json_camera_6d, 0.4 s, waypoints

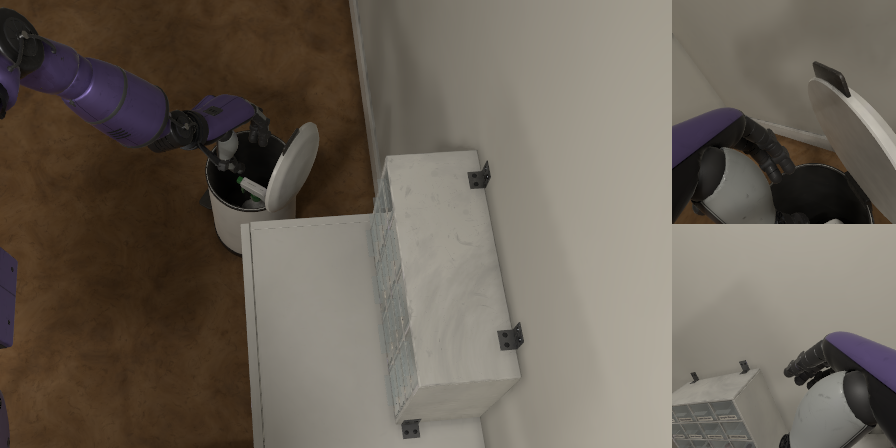R 50 421 1137, 3 -59 81, 99 -10 -11, 168, tips 26 -19 216, 37 182 218, 7 183 219, -22 184 213, -49 181 180. L -226 -186 2128, 17 44 88, -48 82 -32, 64, tips 26 -37 218, 42 -127 219, 11 -127 219, -17 -70 115, -37 -68 104. Camera 2329, 6 -41 -91
{"right": {"position": [0.050, 0.421, 1.137], "rotation": [-0.148, -0.800, -0.581, 0.989, -0.104, -0.109], "gripper": 0.168, "thumb": [0.026, -0.019, 0.216], "index": [0.037, 0.182, 0.218], "middle": [0.007, 0.183, 0.219], "ring": [-0.022, 0.184, 0.213], "little": [-0.049, 0.181, 0.180]}, "left": {"position": [-0.226, -0.186, 2.128], "rotation": [0.861, 0.371, -0.348, -0.480, 0.818, -0.316], "gripper": 0.064, "thumb": [0.026, -0.037, 0.218], "index": [0.042, -0.127, 0.219], "middle": [0.011, -0.127, 0.219], "ring": [-0.017, -0.070, 0.115], "little": [-0.037, -0.068, 0.104]}}

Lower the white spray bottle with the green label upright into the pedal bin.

{"right": {"position": [0.050, 0.421, 1.137], "rotation": [-0.148, -0.802, -0.579, 0.989, -0.103, -0.110], "gripper": 0.168, "thumb": [0.026, -0.018, 0.216], "index": [0.037, 0.182, 0.218], "middle": [0.007, 0.183, 0.219], "ring": [-0.022, 0.184, 0.213], "little": [-0.049, 0.181, 0.180]}, "left": {"position": [-0.253, -0.214, 2.102], "rotation": [0.864, 0.394, -0.312, -0.478, 0.837, -0.267], "gripper": 0.064, "thumb": [0.026, -0.036, 0.218], "index": [0.041, -0.126, 0.220], "middle": [0.011, -0.127, 0.219], "ring": [-0.018, -0.071, 0.116], "little": [-0.037, -0.068, 0.104]}}
